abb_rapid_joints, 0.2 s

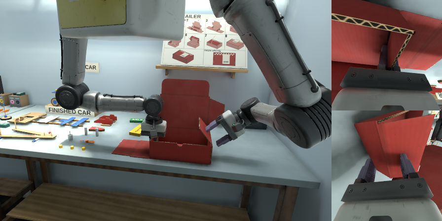R joints 12 36 -41 95 85 -80 -3, 329 -153 88, -38 66 -65, -33 56 76, 61. L joints -4 18 -56 109 6 -91 88, 211 54 20, 1 0 -100, -50 86 -1, 3. Torso joints 521. Base. Camera -369 -450 395, 76 59 -28, 62 -78 4
T_ROB_R: MoveAbsJ [11.8,36.3,-41.3,95.2,85.4,-79.6,-2.9], vmax, fine, tool0;
T_ROB_R: g_MoveTo 61.3;
T_ROB_L: MoveAbsJ [-4.2,18.4,-55.9,109.3,6.1,-91.1,87.9], vmax, fine, tool0;
T_ROB_L: g_MoveTo 2.5;
Set_torso [520.8];
Set_base [0.0,0.0,0.0];

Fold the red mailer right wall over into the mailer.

T_ROB_R: MoveAbsJ [11.5,35.9,-44.4,99.7,76.2,-77.2,3.7], vmax, fine, tool0;
T_ROB_R: g_MoveTo 57.8;
T_ROB_L: MoveAbsJ [-4.3,18.2,-55.9,108.6,6.3,-91.2,88.0], vmax, fine, tool0;
T_ROB_L: g_MoveTo 0.0;
Set_base [0.2,-0.1,0.0];
